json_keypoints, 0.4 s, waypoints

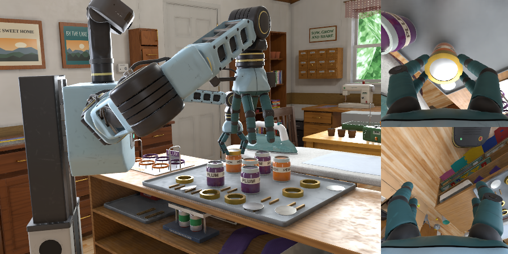R 364 -336 315, 0 1 -100, 0 100 1, 112, tips 19 -66 131, 19 66 131, -19 66 131, -19 -66 131. L 543 470 102, 1 0 -100, -100 1 -1, 49, tips 20 30 129, 19 -35 131, -19 -39 131, -19 36 130. Base. Camera 112 -1116 445, 15 98 -14, 99 -16 -4
{"right": {"points": [363.1, -336.8, 434.6, 363.6, -401.9, 314.2, 363.7, -270.2, 315.0], "thumb": [18.6, -65.9, 131.1], "index": [18.6, 65.8, 131.2], "middle": [-18.6, 65.7, 131.2], "ring": [-18.6, -65.7, 131.2]}, "left": {"points": [541.3, 469.4, 221.5, 508.2, 469.9, 101.2, 576.9, 469.5, 101.9], "thumb": [20.3, 30.2, 129.4], "index": [18.6, -34.8, 130.8], "middle": [-18.6, -38.5, 131.0], "ring": [-18.6, 35.9, 130.5]}, "base": [0.0, 0.0, 0.000]}

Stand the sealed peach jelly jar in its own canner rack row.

{"right": {"points": [368.8, -330.6, 434.9, 368.7, -396.3, 314.9, 368.7, -264.6, 315.0], "thumb": [18.6, -65.8, 131.2], "index": [18.6, 65.7, 131.2]}, "left": {"points": [545.6, 474.8, 221.1, 520.0, 467.6, 101.1, 572.0, 481.3, 101.2], "thumb": [18.5, 5.8, 122.3], "index": [18.6, 6.9, 114.9], "middle": [-18.6, 4.0, 117.4], "ring": [-18.6, -5.3, 115.9]}, "base": [-0.1, 0.0, 0.000]}
